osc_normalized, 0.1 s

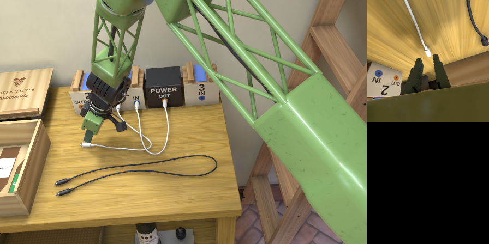R 975 81 892, 36 26 -90, -59 81 0, 25. Base. Camera 141 390 1697, 57 -47 -68, -67 -74 -5

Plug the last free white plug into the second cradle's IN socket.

[0.018, 0.015, -0.050, 0.000, -0.001, 0.023, 0.53, 0.000, 0.000, 0.000]
